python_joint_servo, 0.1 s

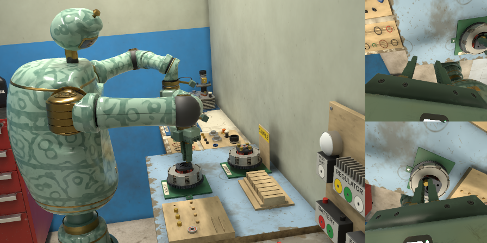R joints 93 9 -100 98 114 -96 84, 405 17 949, 1 0 -100, 56 -83 1, 11. L joints 102 55 -93 125 129 -109 85, 388 221 1045, 0 0 -100, -34 -94 0, 45. Torso joints 354. Base. Camera 242 -1300 1519, 11 94 -31, 99 -14 -7
right.servo_j([1.622, 0.164, -1.749, 1.708, 1.989, -1.675, 1.464])
right.gripper.move(0.011)
left.servo_j([1.785, 0.961, -1.625, 2.179, 2.251, -1.903, 1.477])
left.gripper.move(0.045)
torso.move(0.354)
base.move(0.000, 0.000, 0.000)

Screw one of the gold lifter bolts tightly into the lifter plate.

right.servo_j([1.675, 0.149, -1.812, 1.704, 2.009, -1.588, 1.902])
right.gripper.move(0.000)
left.servo_j([1.785, 0.963, -1.625, 2.179, 2.251, -1.903, 1.476])
